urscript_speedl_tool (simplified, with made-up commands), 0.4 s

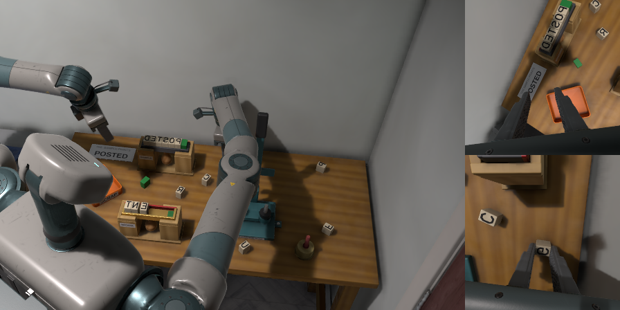R 50 1263 1151, 10 99 -3, 24 0 97, 27. L -318 1082 1083, 12 94 32, 49 23 -84, 46. Base. Camera 1290, 4 73 68, 100 -5 0

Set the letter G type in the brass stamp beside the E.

right: speedl(in_tool([-0.001, -0.013, -0.053, 0.00, 0.00, 0.00]), a=5)
right: rq_move(213)
left: speedl(in_tool([0.000, 0.000, 0.000, 0.00, 0.00, 0.00]), a=5)
left: rq_move(163)
set_base([0.000, 0.000, 0.000])
